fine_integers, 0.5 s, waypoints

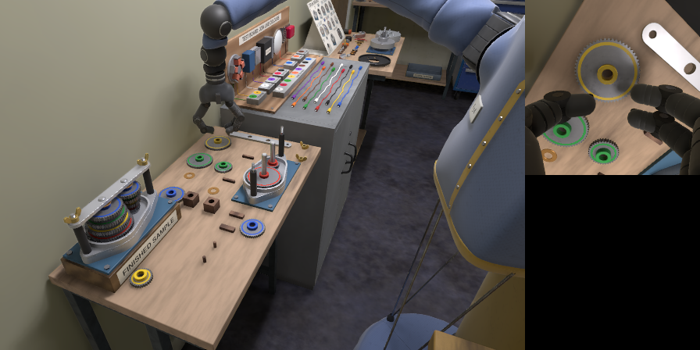R 813 -315 58, 0 0 -100, -92 -39 0, 35, tips 0 -29 158, 15 28 160, -15 28 161. Base. Camera 468 725 656, 15 -80 -58, -98 -19 0
81317,-31511,5812,26153,-17402,-35,3458,0,-2932,15849,1517,2765,16033,-1517,2789,16059,0,0,0

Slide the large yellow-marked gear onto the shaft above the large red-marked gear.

82680,-32850,3246,26252,-17291,107,3446,0,-2915,15851,1517,2776,16024,-1517,2800,16050,-3,-3,1
